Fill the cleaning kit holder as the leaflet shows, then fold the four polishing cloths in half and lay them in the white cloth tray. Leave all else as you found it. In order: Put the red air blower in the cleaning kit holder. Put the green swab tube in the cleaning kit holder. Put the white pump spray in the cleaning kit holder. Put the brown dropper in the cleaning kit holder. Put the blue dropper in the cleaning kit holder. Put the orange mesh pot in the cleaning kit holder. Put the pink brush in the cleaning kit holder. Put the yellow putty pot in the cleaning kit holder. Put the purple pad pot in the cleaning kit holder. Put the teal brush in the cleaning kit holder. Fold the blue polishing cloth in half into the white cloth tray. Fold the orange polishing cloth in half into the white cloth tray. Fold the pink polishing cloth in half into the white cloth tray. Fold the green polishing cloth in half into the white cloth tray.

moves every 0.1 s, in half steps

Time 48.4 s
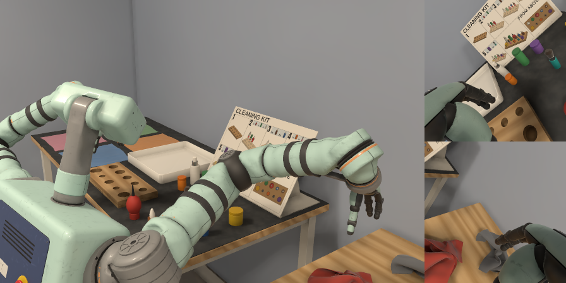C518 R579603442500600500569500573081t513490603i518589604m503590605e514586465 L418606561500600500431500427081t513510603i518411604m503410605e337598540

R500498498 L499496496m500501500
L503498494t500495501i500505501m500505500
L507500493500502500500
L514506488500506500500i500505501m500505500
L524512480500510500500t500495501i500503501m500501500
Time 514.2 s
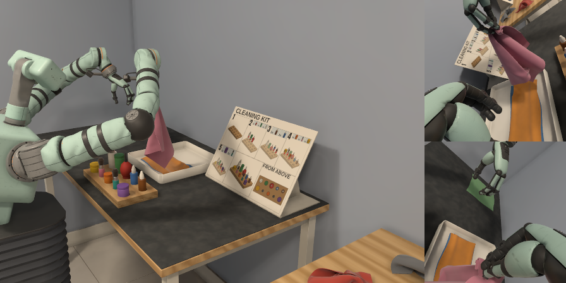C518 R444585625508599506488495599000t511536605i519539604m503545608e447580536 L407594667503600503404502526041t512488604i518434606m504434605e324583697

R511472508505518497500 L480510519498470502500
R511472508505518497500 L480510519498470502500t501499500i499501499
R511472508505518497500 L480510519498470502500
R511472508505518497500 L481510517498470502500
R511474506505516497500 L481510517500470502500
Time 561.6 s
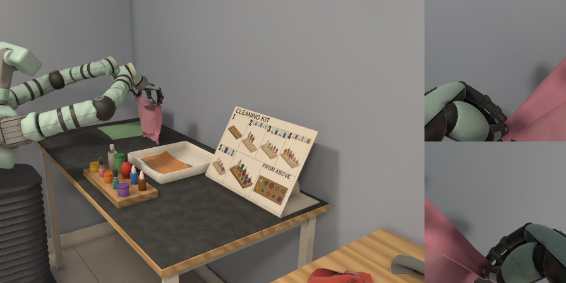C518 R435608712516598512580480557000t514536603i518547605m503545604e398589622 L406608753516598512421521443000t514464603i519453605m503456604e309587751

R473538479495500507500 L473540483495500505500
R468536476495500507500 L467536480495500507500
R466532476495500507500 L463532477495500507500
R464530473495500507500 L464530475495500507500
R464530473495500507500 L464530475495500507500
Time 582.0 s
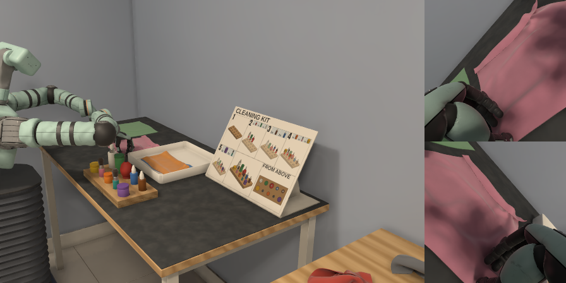C518 R401658692500600501581499558017t512520604i518550606m503550606e402608605 L374658732500600500419500442020t513476604i518442605m503445606e296608764

Rt502522494i499485494m500494497 Lt500496501i500499501
Rt503527490i499481491m501491496 Lt500496500
Ri499486493m501492496 Lt500495500i500499500m500499500
Ri500486494m500495498 Lt501495498i500504499m500501500
L500502502t502485494i500511497m500504499
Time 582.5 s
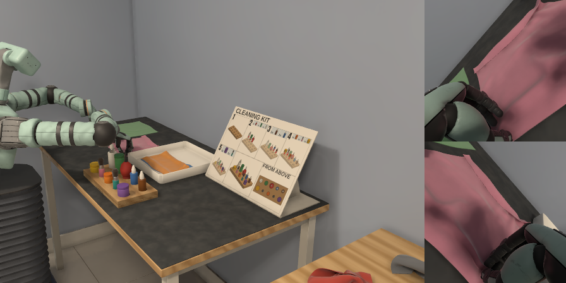C518 R401659691500600501581499558000t513532602i516544604m504544603e402609605 L374658731500600499419499442018t512473605i518441605m503444605e296608764

R500502500t503519491i500484493m500495498 Lt503476490i500516496m500508498
Lt503476489i499515495m500507497
Rt503519492i500485493m500495498 Lt502486493m500505498
Rt502517493i500486494m500496499 L498498498i499509497m500504499
R498500498t502515494 Lt502492496
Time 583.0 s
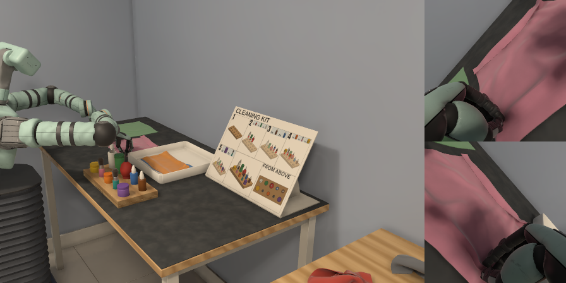C518 R401659691500600501581499558000t513532602i518543605m503543603e402609605 L374659731500600500419499442000t513455598i517450603m503452602e296608764

R498498500t502514495i499488495 Lt500514506i501496502m500497503
Li501499502m500500503
Ri499488495 Lt500512505i501500502
Li500501501
Rm500496499 Lt500498500
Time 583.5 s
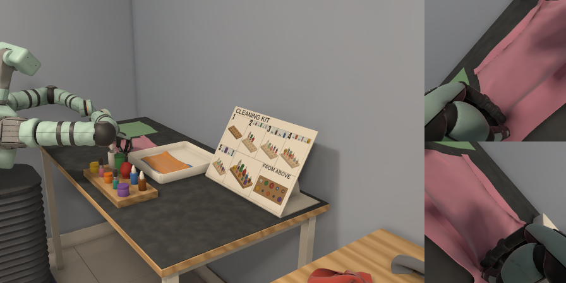C518 R401659691500600501581500558000t512533602i519541604m503543604e402609605 L374659732500600500419500442003t513467604i518451605m503453605e296608764

Ri497490496 Lt501487495i499507497m500504498
Rt502508498i498493497m500498499 Lt502480492i499511495m500506497
R500498498t502505499i498494498m500499500 Lt501486494i500508497m500505498
Rt502503500i499496499 Lt501492497i500505498m500502499
Rt502501500i500497499m500499500 Lt501509503i501499502m500497502
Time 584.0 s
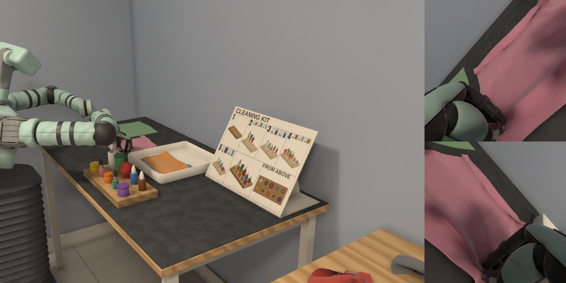C518 R401658691500600500581500558000t510532603i517541605m503543605e402608605 L374659732500600500419500442000t512459602i517454604m503456604e296608764

Rt503501500
hold
Li500498501m500498501
Rt503504500i499497499m501499500 Lt500497500i500503500m500503500
R498498500t503509498i499494498m501497499 L498498498i500504500m500504500
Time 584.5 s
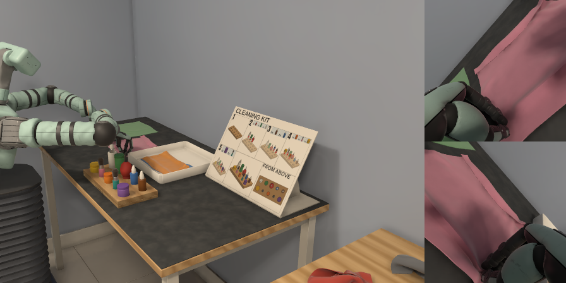C518 R401658691500600500581500558000t511530604i518540605m504543605e402608605 L374659732500600500419500442000t513466604i518455605m503455605e296608764

R498496500t503513496i499492496m500496498 Li500505499m500504500
Ri499491496m500496498 L498498498t500496500i500506498m500505500
Rt503513496i498490496m500495498 Lm500505500
Lt500495500i500504499
Lt501494499i499500500m500501499
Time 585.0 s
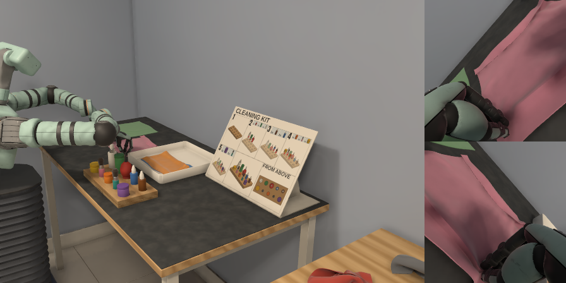C518 R401658691500600500581500558000t511532604i519539604m503542605e402608605 L374658732500600500419500442000t512465605i518458606m503460606e296608764

Rt503513495 Lt501491497i499505498m501503498
Lt502486495i498510497m501505498
Lt502483494i499510496m501506498
hold
hold
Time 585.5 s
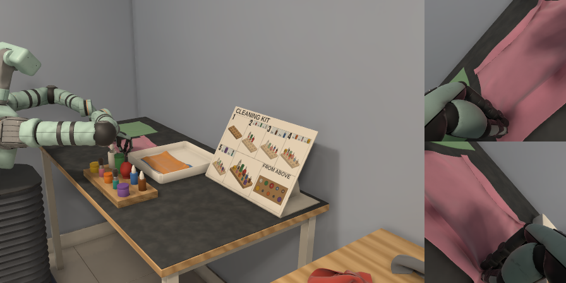C518 R401658691500600500581500558000t511532604i519539604m503541605e402608605 L374658732500600500419499442000t512462605i519458606m504462605e296608764

hold
R498498498
Lt502485494i498512495m500505497
R498498498
Lt502484494
hold
Li496508497
L498496500
